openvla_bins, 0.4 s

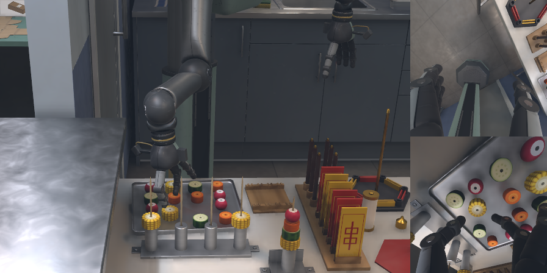R -89 150 1597, 8 93 35, 37 -35 86, 48, tips 0 -34 145, 23 102 129, 0 32 147, -23 102 129. L 402 -212 1918, -2 91 41, -57 32 -75, 126, tips 0 76 145, 23 -74 147, 0 -74 147, -23 -74 147. Base. Camera 855, 2 -91 -41

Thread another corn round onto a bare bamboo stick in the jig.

127 129 126 130 93 109 98 128 128 128 128 128 128 128 128 128 128 128 128 128 128 128 128 128 128 255 128 128 128 128 128 128 128 128 128 128 128 128 128 128 128
